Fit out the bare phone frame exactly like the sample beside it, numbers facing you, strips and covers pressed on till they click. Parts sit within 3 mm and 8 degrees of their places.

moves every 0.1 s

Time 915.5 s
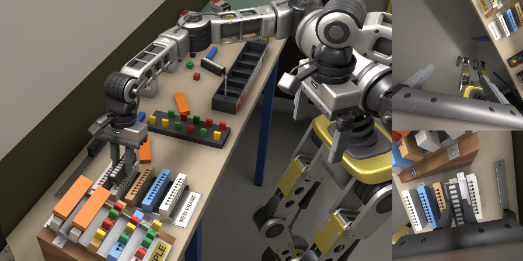C540 R461697452492598481407500538024e506641522 L558628400500600500470500595110e623590375

R499504500
hold
hold
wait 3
R502502500502499506500
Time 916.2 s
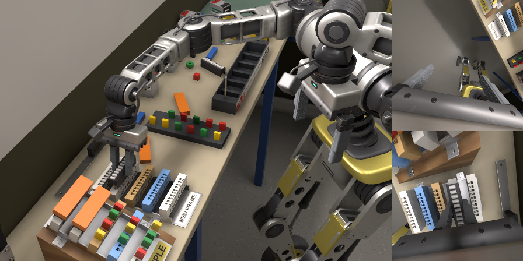C540 R461698452492598481407500538024e506642522 L558628400500600500470500595110e623590375

R503504499504499511500
R502505499503499508500
R500505500
R498504501500500499500
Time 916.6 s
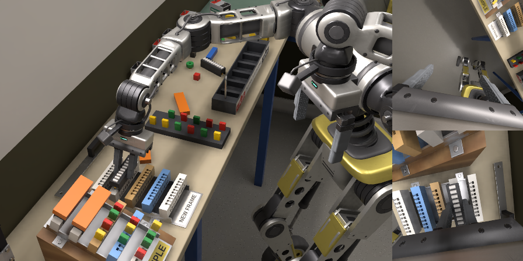C540 R462700452482597485408488536024e506642524 L558628400500600500470500595110e623590375

R497503501500501498500
R498504501499500495500
R499506501497500493500
R499509501497500494500
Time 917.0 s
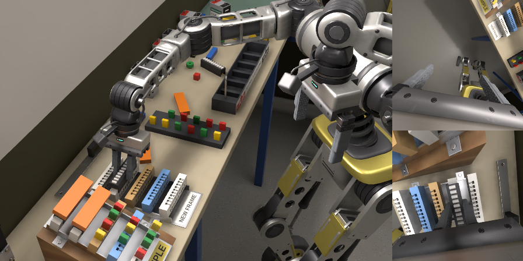C540 R461702452489598483407496537024e506643522 L558628400500600500470500595110e623590375

R500510500498500496500
R500507499
R500507499500500499500
R500504500
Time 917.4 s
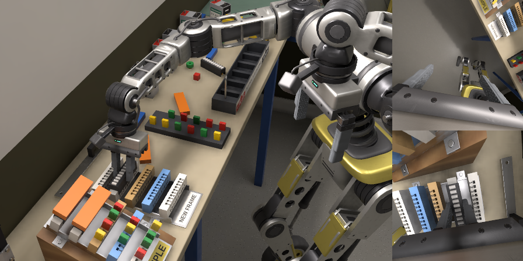C540 R461703452493598481407500537024e507645521 L558628401500600500470500595110e623590375

R500502500
R500501500
hold
hold
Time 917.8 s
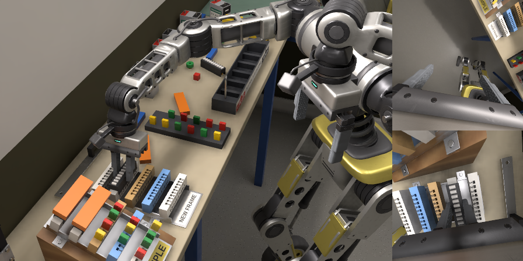C540 R461703452493598481407501537024e507645522 L558628401500600500470500595110e623590375

R500501500500500500515
hold
R500501500
hold
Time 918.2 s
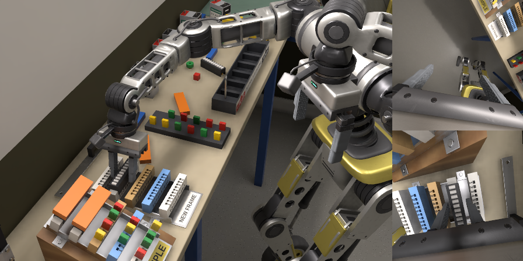C540 R461704452493598481407500537039e507645522 L558628400500600500470500595110e623590375

R500492500
R500477500
R505471512500497500500
R515478534500492500500
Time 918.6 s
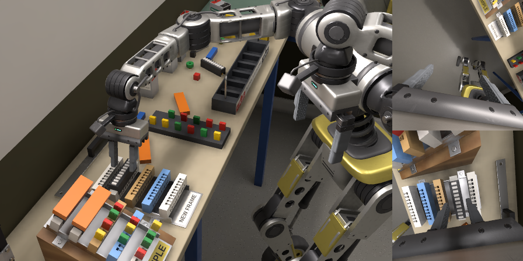C540 R463695456493598480406500534039e506641525 L558628400500600500470500595110e623590375

R522488552500489500500
R525493559500487500500
R526497561500486499500
R527499562501485499500
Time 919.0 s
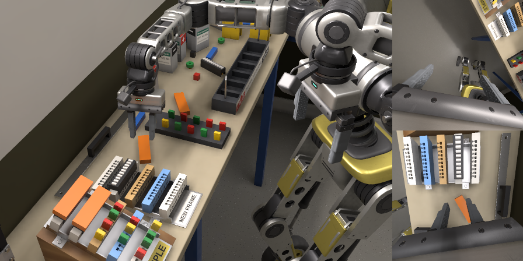C540 R474692481497598479401500515039e507640554 L558628400500600500470500595110e623590375

R527500562501485499500
R527499562500486499500e526496560
R527500562500486499500
R526500561500485499500
